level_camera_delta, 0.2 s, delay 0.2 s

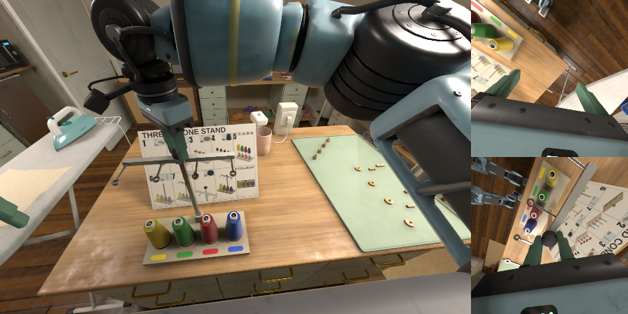R -127 224 267, 2 100 -1, -73 2 68, 29. L -415 254 94, 0 100 0, -86 0 -51, 110. Base. Camera 565, 0 67 74, 100 0 0

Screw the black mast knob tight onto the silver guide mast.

R499501500502597499471 L500500500 B500500500
